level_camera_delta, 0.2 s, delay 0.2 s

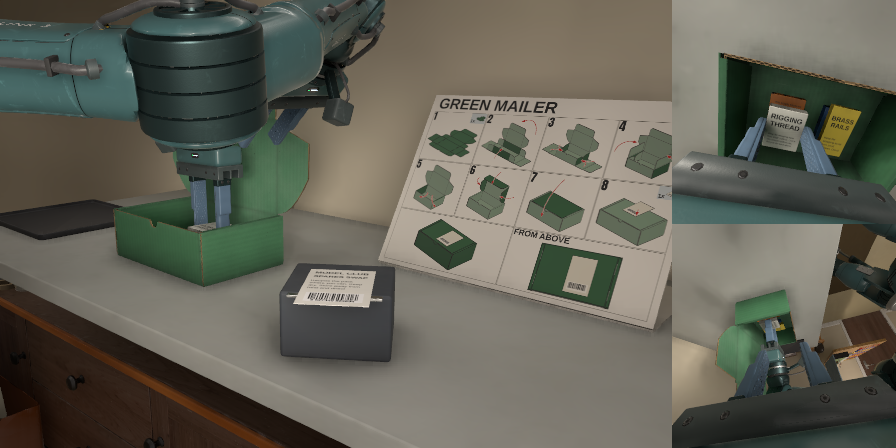R -94 75 809, -52 70 49, -69 -1 -73, 44. L -195 227 972, 1 100 -2, -72 2 69, 48. Base. Camera 1159, 0 23 97, 100 0 0

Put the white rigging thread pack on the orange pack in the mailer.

R500500500 L500537500500500500515 B500500500
